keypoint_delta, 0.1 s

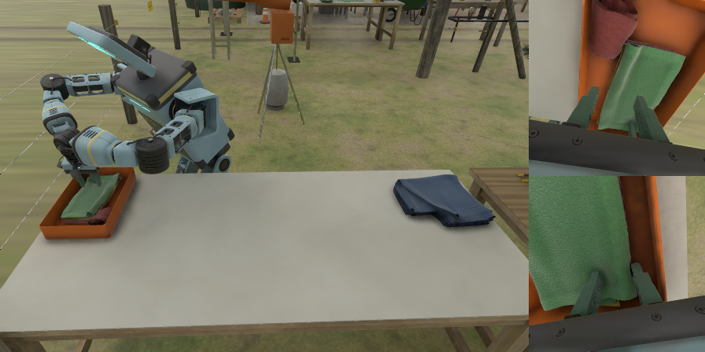R -770 896 1194, 21 97 -9, -98 20 -5, 42. L -650 768 1011, -2 99 17, -100 -1 -5, 50. Base. Camera 931, 1 58 81, 100 -1 0

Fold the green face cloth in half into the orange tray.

R502500500496502500505500501 L500500500 B500500500
